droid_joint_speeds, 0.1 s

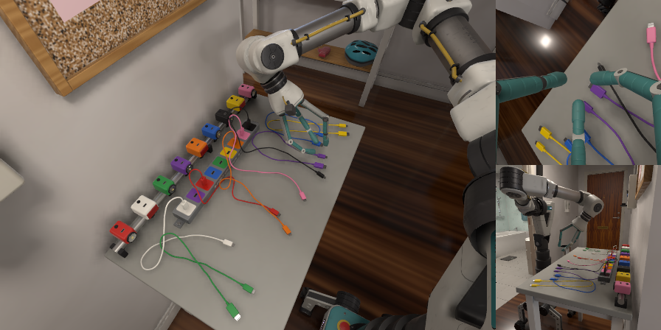R joints 119 60 -115 116 125 -107 48, 368 -323 123, -60 -8 -80, 79 10 -60, 30, tips 0 -22 200, 19 11 200, -18 11 199. Torso joints 277. Base. Camera 277 201 681, 32 -53 -79, -88 -47 -4

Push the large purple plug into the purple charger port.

[-0.29, -0.14, -0.16, -0.13, -0.01, 0.03, -0.09, 0.83, 0.000, 0.000, 0.000, 0.000, 0.000, 0.000, 0.000, 0.000, 0.000, 0.006, 0.000, 0.000, 0.00]
